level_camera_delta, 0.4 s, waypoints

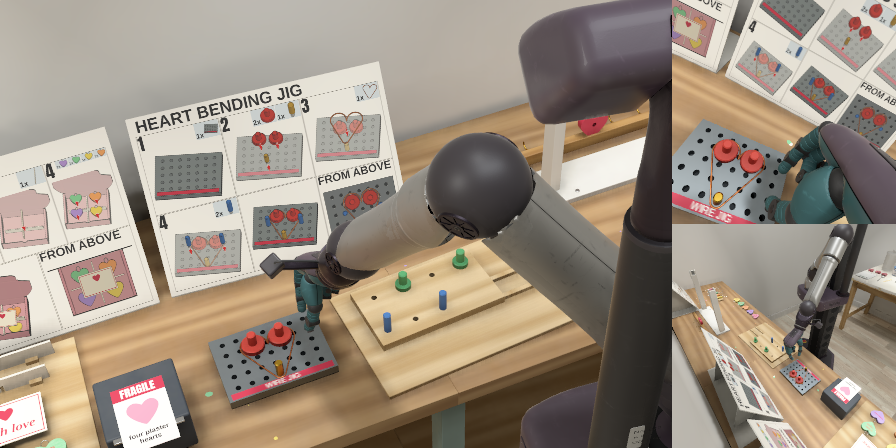R -134 1098 966, -20 97 -13, -28 7 96, 15, tips 15 26 124, 15 68 126, 7 43 74, -10 40 66, -22 39 59. Camera 1197, -6 69 72, 100 8 0

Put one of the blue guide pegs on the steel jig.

R553499511496523523494t500503500i500495500m499500500r500501500l501500500
